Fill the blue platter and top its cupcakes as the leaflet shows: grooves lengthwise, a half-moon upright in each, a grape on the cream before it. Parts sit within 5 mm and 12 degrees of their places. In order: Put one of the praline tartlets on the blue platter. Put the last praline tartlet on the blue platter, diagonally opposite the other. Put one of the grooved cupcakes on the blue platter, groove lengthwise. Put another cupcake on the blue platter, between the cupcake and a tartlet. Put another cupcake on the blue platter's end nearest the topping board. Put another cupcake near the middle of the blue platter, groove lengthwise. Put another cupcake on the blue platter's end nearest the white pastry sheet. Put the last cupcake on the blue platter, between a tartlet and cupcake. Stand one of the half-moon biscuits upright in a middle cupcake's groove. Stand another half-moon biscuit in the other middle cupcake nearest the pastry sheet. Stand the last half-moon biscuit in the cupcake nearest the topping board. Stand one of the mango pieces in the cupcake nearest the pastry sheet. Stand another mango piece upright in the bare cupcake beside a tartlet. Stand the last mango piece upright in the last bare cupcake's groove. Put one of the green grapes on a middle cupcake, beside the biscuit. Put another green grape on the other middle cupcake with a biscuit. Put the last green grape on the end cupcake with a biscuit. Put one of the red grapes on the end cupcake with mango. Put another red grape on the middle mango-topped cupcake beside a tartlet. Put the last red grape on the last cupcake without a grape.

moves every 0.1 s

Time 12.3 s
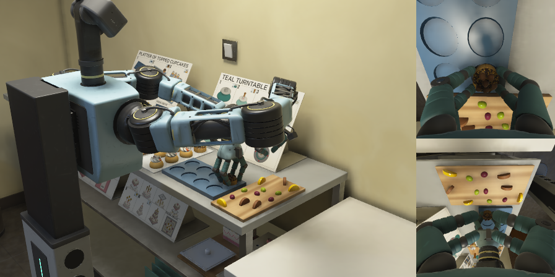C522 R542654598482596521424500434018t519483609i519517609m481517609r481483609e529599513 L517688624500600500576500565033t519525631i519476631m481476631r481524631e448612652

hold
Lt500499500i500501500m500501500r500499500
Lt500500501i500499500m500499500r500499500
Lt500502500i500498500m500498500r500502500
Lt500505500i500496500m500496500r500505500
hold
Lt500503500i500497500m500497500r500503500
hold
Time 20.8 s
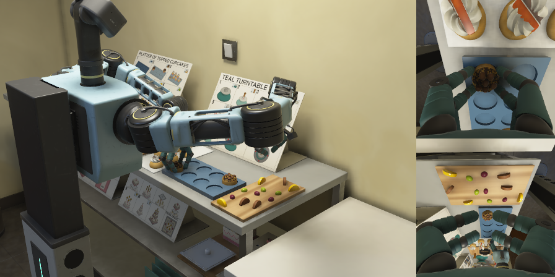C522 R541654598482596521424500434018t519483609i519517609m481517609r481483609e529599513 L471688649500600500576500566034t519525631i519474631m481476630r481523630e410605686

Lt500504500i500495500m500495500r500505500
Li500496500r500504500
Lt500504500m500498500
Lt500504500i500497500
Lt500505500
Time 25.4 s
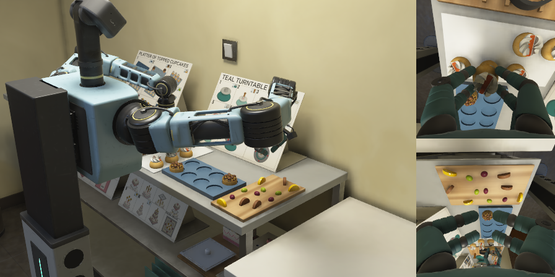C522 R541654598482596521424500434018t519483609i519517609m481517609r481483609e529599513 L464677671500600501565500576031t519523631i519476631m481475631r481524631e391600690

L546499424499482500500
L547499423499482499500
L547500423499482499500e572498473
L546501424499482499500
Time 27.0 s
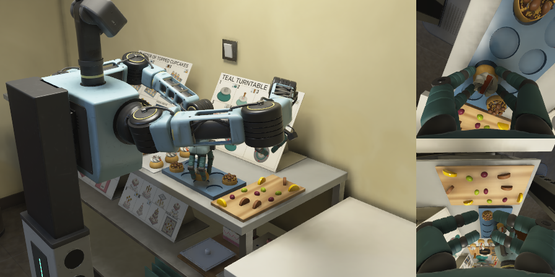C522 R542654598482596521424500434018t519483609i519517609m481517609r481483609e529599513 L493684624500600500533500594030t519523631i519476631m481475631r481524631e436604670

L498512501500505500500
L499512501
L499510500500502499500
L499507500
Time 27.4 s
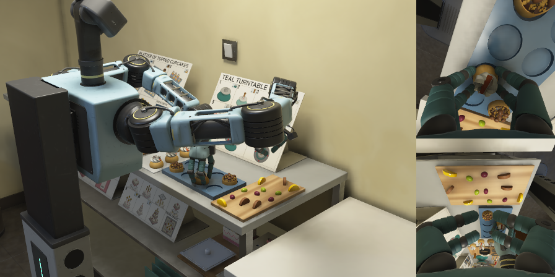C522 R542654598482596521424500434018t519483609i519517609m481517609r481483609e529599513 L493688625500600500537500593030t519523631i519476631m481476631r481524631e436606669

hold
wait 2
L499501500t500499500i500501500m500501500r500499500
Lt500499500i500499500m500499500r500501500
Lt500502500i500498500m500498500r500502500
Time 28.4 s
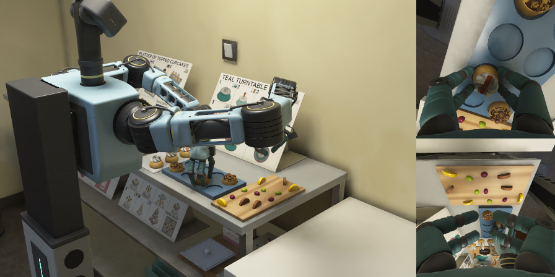C522 R541654598482596521424500434018t519483609i519517609m481517609r481483609e529599513 L493688624500600500537500593039t519527631i519472631m481471631r481528631e436607669

Li500496500m500497500
L498496500t500502500i500497501
L498488500r500501500
L497478503500499500500m500501500
L494470508500498500500
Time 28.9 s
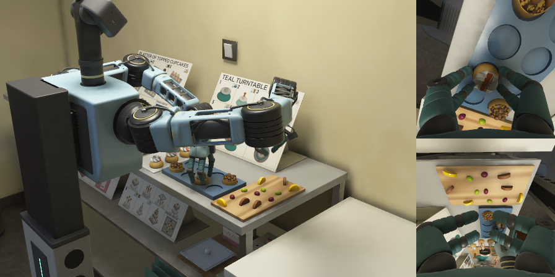C522 R542654598482596521424500434018t519483609i519517609m481517609r481483609e529599513 L493685625500600500537500593043t519529631i519469631m481469631r481529631e436605670

L487472520500494500500i500501499
L478481536500489500500
L469491552500484500500
L462497564500480500500
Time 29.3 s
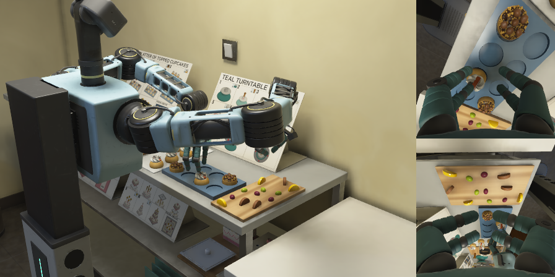C522 R542654598482596521424500434018t519483609i519517609m481517609r481483609e529599513 L487678634501600500528500596043t519529631i519470631m481470631r481529631e427601677

L459499569500478501500e442493531
L457500571500477501500
L458500569500478501500
L459500566500479501500
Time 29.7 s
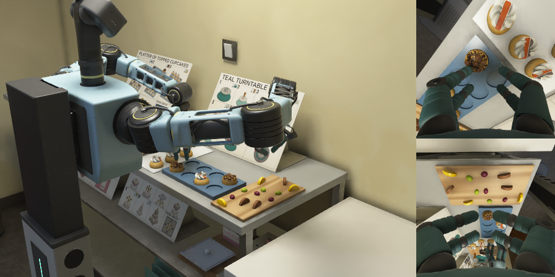C522 R541654598482596521424500434018t519483609i519517609m481517609r481483609e529599513 L474678657501600500503500600042t519529631i519470631m481470631r481529631e407599687

L466501556501482501500
L475503541501487501500
L485504525
hold
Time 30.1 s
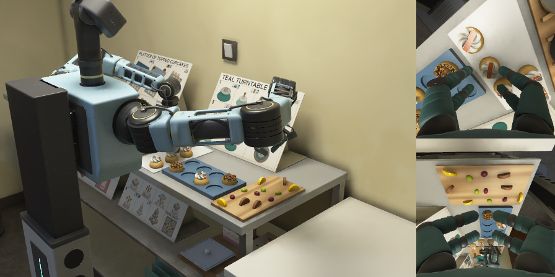C522 R541654598482596521424500434018t519483609i519517609m481517609r481483609e529599513 L465678673500600500486500599042t519529631i519470631m481470631r481529631e394600690

hold
L498500500500499500500
hold
hold
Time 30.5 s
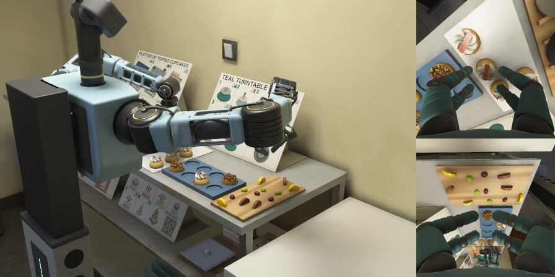C522 R541654598482596521424500434018t519483609i519517609m481517609r481483609e529599513 L465679674500600500485500599042t519529631i519470631m481470631r481529631e393601690

L499508500t500502500i500498500m500498500r500503500
L499516500
L499523500
L499524500i500499501
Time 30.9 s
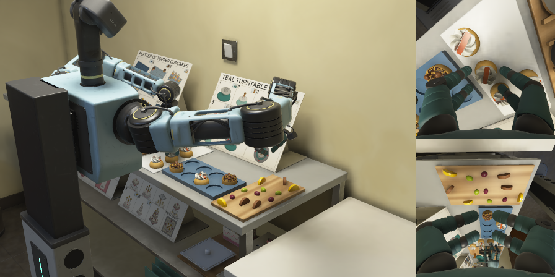C522 R541654598482596521424500434018t519483609i519517609m481517609r481483609e529599513 L465683674500600500485500599046t519531631i519469630m481469631r481531631e394602690

L499520500
L499514500
L499508500
hold
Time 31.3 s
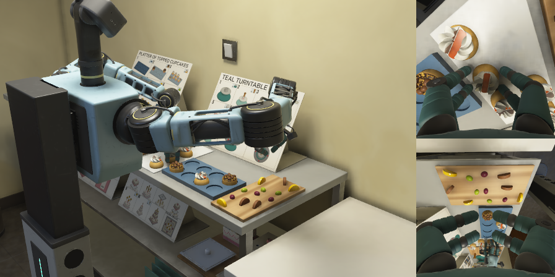C522 R541654598482596521424500434018t519483609i519517609m481517609r481483609e529599513 L465689674500600500485500599046t519531631i519468631m481469631r481531631e395605690

hold
hold
hold
Lt500490501i500505500m500510501r500490501
hold
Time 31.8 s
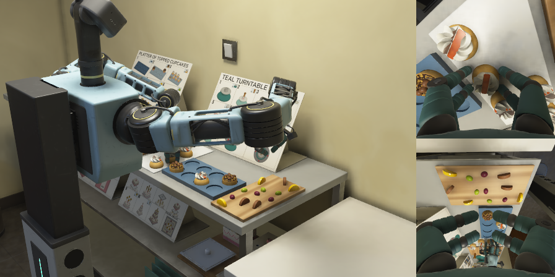C522 R541654598482596521424500434018t519483609i519517609m481517609r481483609e529599513 L465689674500600500485500599040t519526631i519470631m481473631r481527631e395605690

Lt500495500i500506499m500505500r500495500
Li500506500r500496500
Li500505500r500499500
Lt500496499i500503499m500506499r500495499
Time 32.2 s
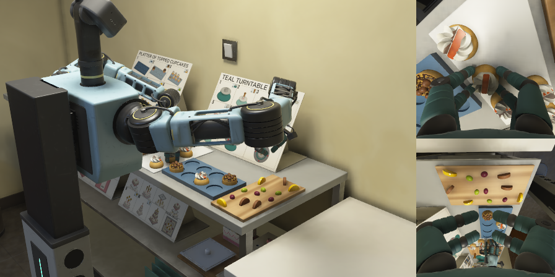C522 R541654598482596521424500434018t519483609i519517609m481517609r481483609e529599513 L465689674500600500485500599033t519525631i519475631m481474631r481524632e395605690

L499494498t500495499
L500484497500502500500
L505472487500509500500e506486498
L513465471501520500500i500503500
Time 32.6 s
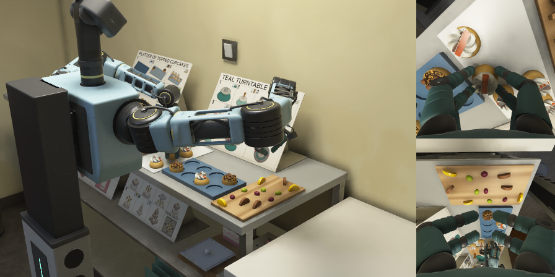C522 R541654598482596521424500434018t519483609i519517609m481517609r481483609e529599513 L466684672500600500490500600031t519522631i519475631m481476631r481523631e395603690

L523468450501533500500m500505499
L531479432500545500500
L534491425500550501500
L534501425500550500500
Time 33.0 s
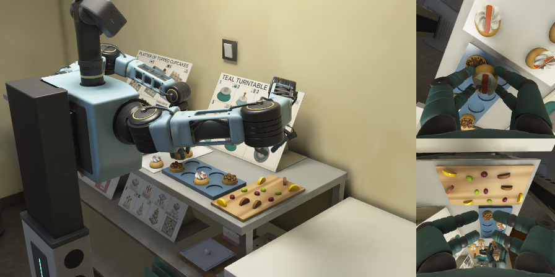C522 R541654598482596521424500434018t519483609i519517609m481517609r481483609e529599513 L476677651500600501538499593031t519522631i519475631m481476631r481522631e409599686

L527509438499542500500
L518517457499529499500e537509482
L509518477499516499500
L503513491
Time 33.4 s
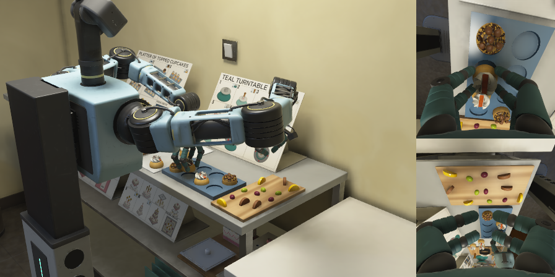C522 R542654598482596521424500434018t519483609i519517609m481517609r481483609e529599513 L482682637499600501566500575030t519522631i519475631m481476631r481522631e423601680

L500506498
hold
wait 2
L498500500
hold
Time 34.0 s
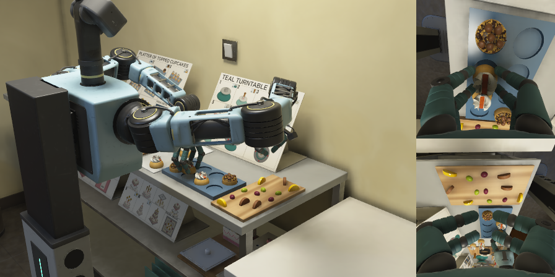C522 R542654598482596521424500434018t519483609i519517609m481517609r481483609e529599513 L482683637500600500566500575030t519522631i519476631m481477631r481522631e424602679

L498502500500501500500
L498506501500504500500
L498510501500505500500
L498513501
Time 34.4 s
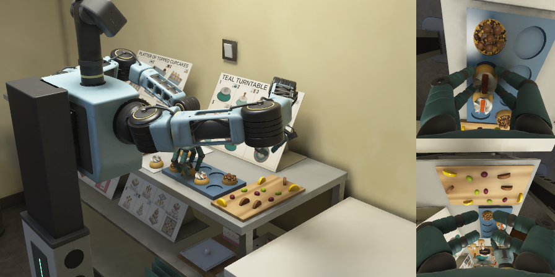C522 R542654598482596521424500434018t519483609i519517609m481517609r481483609e529599513 L482684637500600500569500573030t519522631i519476631m481477631r481522631e424603679

L499512500500502500500
L499509500
L499506500
hold
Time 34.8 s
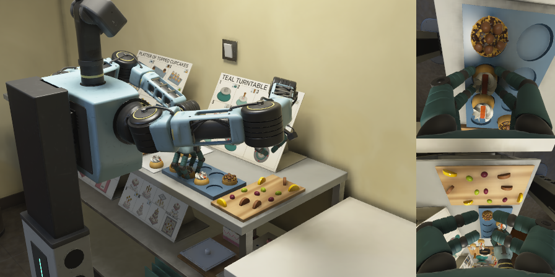C522 R542654598482596521424500434018t519483609i519517609m481517609r481483609e529599513 L482688637500600500570500572029t519522631i519476631m481477631r481522631e424605679

hold
Lt500499500i500502499m500503499
Li500501500m500501500r500499500
Lt500501500i500499500m500499500r500501500
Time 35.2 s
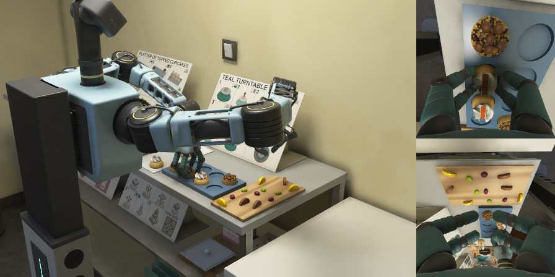C522 R542654598482596521424500434018t519483609i519517609m481517609r481483609e529599513 L482688637500600500570500572030t519522631i519476631m481477631r481522631e424605679

Lt500503500i500496500m500496500r500504500
Lt500505500i500494501m500494500r500506500
Lt500506500i500492501m500494500r500507500
Li500492501r500508500
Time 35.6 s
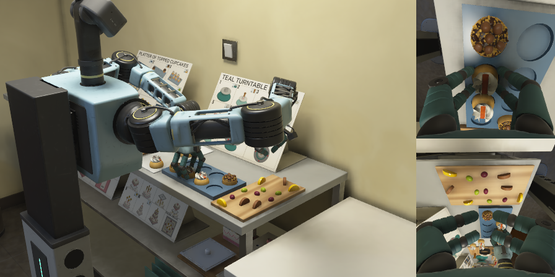C522 R541654598482596521424500434018t519483609i519517609m481517609r481483609e529599513 L482688637500600500570500572038t519527631i519472631m481474631r481524630e424605679

Li500492500m500495500r500509500
Lt500504500i500494500m500494500r500508500
Li500495500
L498499499t500503501m500494501r500500501
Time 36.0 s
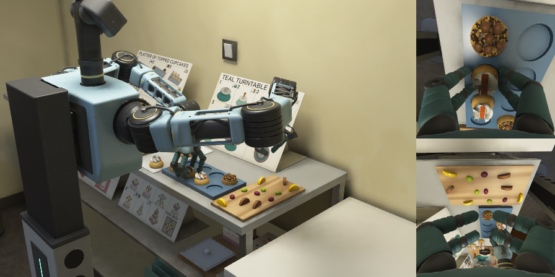C522 R542654598482596521424500434018t519483609i519517609m481517609r481483609e529599513 L482688637500600500570500572047t519530631i519466631m481471631r481533631e424605679

L498491499t500501501i500501501m500496501r500497501
L499481501500501500500t500498500i500505500m500504500r500496500
L498472508500502500500t500497499m500506499
L497470518500505500500t500496499i500505499m500506499r500497499
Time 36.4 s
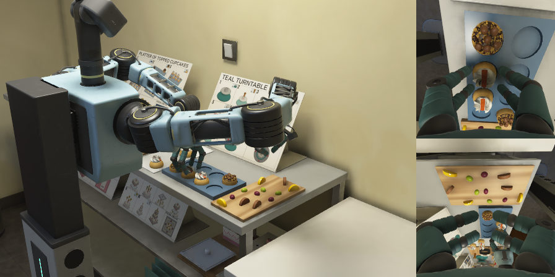C522 R542654598482596521424500434018t519483609i519517609m481517609r481483609e529599513 L482682638500600500571500571042t519528631i519469631m481473631r481530631e423603680

L495478539500510500500t500501500i500502500m500499500r500499500
L494487559500515500500
L492495575500519500500r500501501
L491499583500521500500
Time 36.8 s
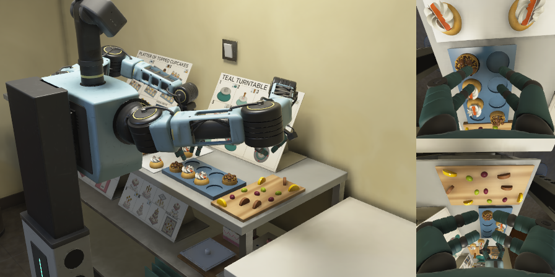C522 R542654598482596521424500434018t519483609i519517609m481517609r481483609e529599513 L480678657500600500582500558042t519529631i519471631m481472631r481529631e414601685

L490500583500521500500m500499500
L491500578501520500500e478502507
L492501561501516500500
L495503541501511500500
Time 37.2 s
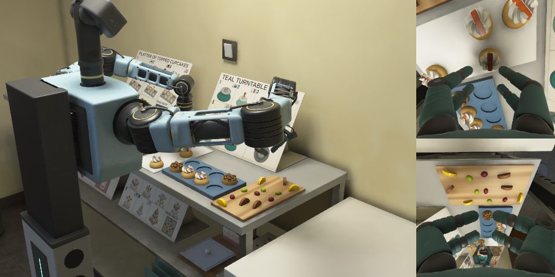C522 R541654598482596521424500435018t519483609i519517609m481517609r481483609e529599513 L478678681500600499592500539042t519530631i519471631m481471631r481530632e405602688

L497503522
hold
hold
hold
hold
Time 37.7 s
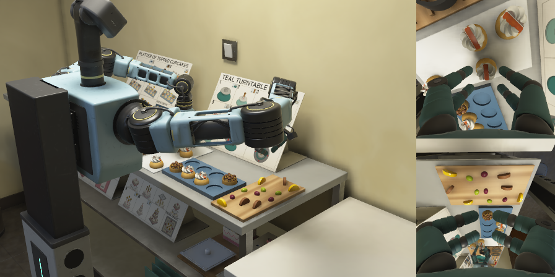C522 R541654598482596521424500434018t519483609i519517609m481517609r481483609e529599513 L478679685500600500593500536042t519530631i519471631m481471631r481530632e404603688

L499508500t500502500i500498500m500498500r500502499
L499516501
L499523501i500498500m500498500r500501500
L500523500
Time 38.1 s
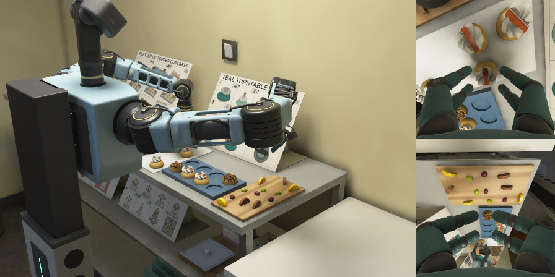C522 R541654598482596521424500434018t519483609i519517609m481517609r481483609e529599513 L478684685500600500593501536046t519531631i519469631m481469631r481531631e405605688

L499520499
L499514499
L499508500
L499503500
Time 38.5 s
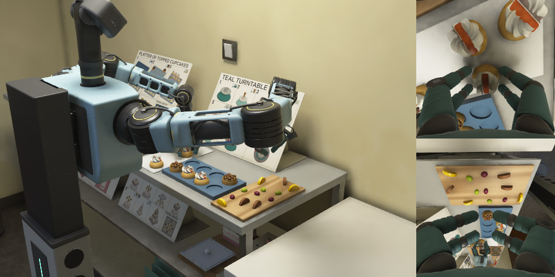C522 R541654598482596521424500434018t519483609i519517609m481517609r481483609e529599513 L478689685500600500593500536046t519531631i519469631m481469631r481531631e406607688

hold
hold
Lt500494500i500505500m500505500r500495500
Lt500490500
Lt500495500i500505500r500495500
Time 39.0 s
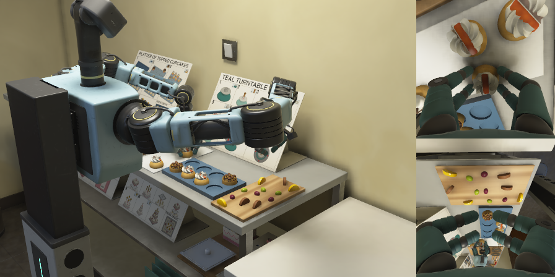C522 R541654598482596521424500434018t519483609i519517609m481517609r481483609e529599513 L478689685500600500593500536036t519524631i519473631m481472631r481528631e406607688

Lt500495500i500505500m500505500r500494500
Li500505500m500505500r500494500
hold
Li500504499m500504499r500496498
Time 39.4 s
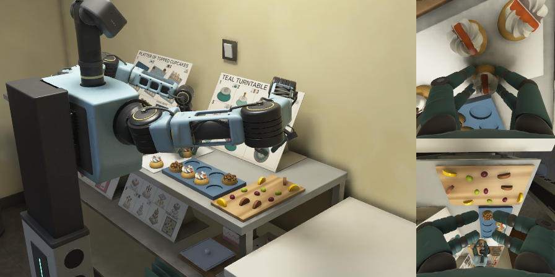C522 R541654598482596521424500434018t519483609i519517609m481517609r481483609e529599513 L478689685500600500593500536031t519523631i519475631m481475631r481524632e406607688

Lt500498499
L499499499
L499491499r500496499
L500480495
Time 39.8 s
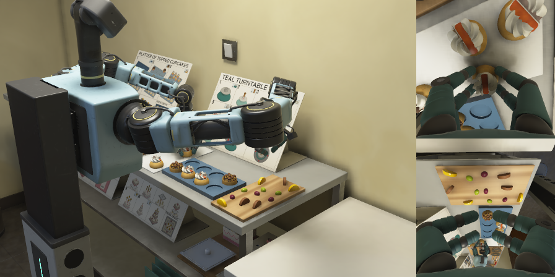C522 R541654598482596521424500434018t519483609i519517609m481517609r481483609e529599513 L478688685500600500593500536030t519522630i519476631m481476631r481524631e406607688

L505467483500498500500
L511461467500497500500r500497500
L518468447500495500500
L523481432500493500500
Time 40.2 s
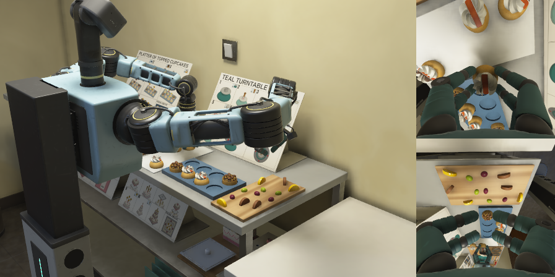C522 R541654598482596521424500434018t519483609i519517609m481517609r481483609e529599513 L482677674500600500592500540029t519522630i519476631m481476631r481523631e407602687

L527492422500492500500e545494481
L528497419500491500500e549495476
L528499417500492500500
L527499417499492500500
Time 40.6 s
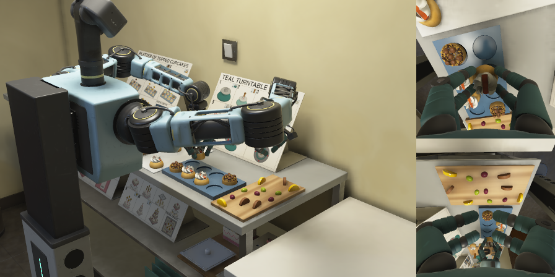C522 R542654598482596521424500434018t519483609i519517609m481517609r481483609e529599513 L492676647499600501588500548029t519522630i519476631m481476631r481523631e423600680

L527500417499492499500
L527500419499491499500
L525504425499492499500
L521509435499493499500
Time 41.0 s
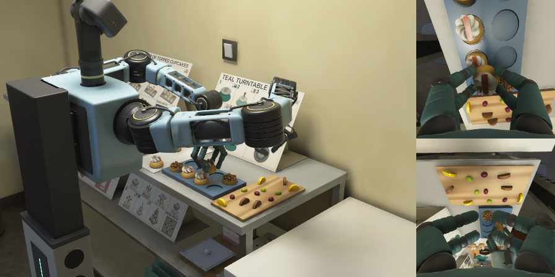C522 R542654598482596521424500434018t519483609i519517609m481517609r481483609e529599513 L501676621499600501583500556029t519522630i519477631m481476631r481523631e439601666

L514517454
L508521474499497499500
L503517489
hold
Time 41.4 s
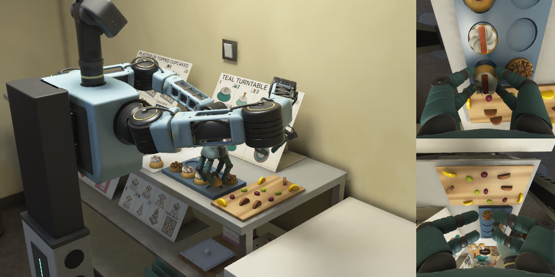C522 R542654598482596521424500434018t519483609i519517609m481517609r481483609e529599513 L504682612499600500581500559029t519522630i519477631m481476631r481523631e445606657

L499503500500500499500
hold
hold
L499499500
hold
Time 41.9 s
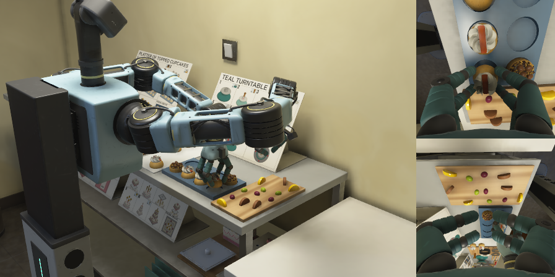C522 R542654598482596521424500434018t519483609i519517609m481517609r481483609e529599513 L504683612500600500581500559029t519522630i519477631m481476631r481523631e445606657

hold
L498499501
hold
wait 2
L499504500
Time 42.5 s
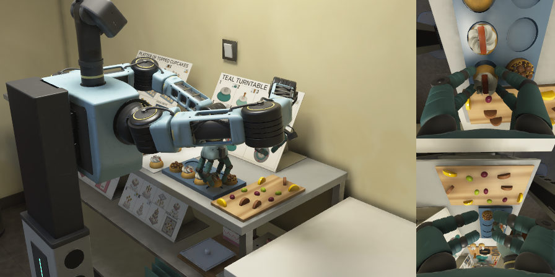C522 R542654598482596521424500434018t519483609i519517609m481517609r481483609e529599513 L504683612500600500581500559029t519522630i519477631m481476631r481523631e445606657

L499508500500499500500
L498512500
L498512500
L498510500
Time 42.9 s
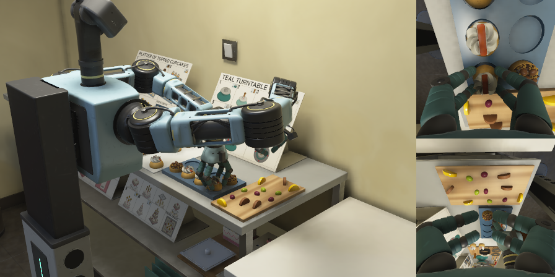C522 R542654598482596521424500434018t519483609i519517609m481517609r481483609e529599513 L504686612500600500580500560029t519522630i519477631m481476631r481523631e446608657

L498507500
hold
hold
hold
hold
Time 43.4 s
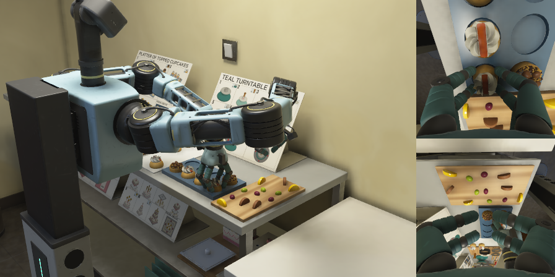C522 R542654598482596521424500434018t519483609i519517609m481517609r481483609e529599513 L503688612500600500580500560029t519522630i519476631m481476631r481523631e446609657

Lt500499500i500501500m500501500r500499500
Lt500501500i500499500m500499500r500499500
Lt500502500i500498500m500498500r500502500
L499500500t500505500i500496500m500496500r500504500
Li500495500m500495500r500505500
Lt500504500m500497500r500505500
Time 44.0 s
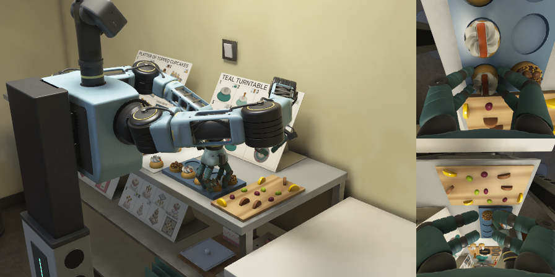C522 R542654598482596521424500434018t519483609i519517609m481517609r481483609e529599513 L504688612500600500580500560038t519527630i519472631m481472631r481526631e446609657

hold
Lr500504500
L499494501r500504500
L498485500r500503500
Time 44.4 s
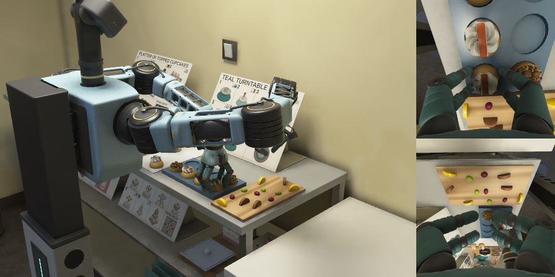C522 R542654598482596521424500434018t519483609i519517609m481517609r481483609e529599513 L504687612500600500580500560041t519528630i519471631m481472631r481530631e446609657

L496476504500498500500t500501500r500501500
L493471512500496500500m500499500
L487474528500489500500r500499500
L478483548500482500500
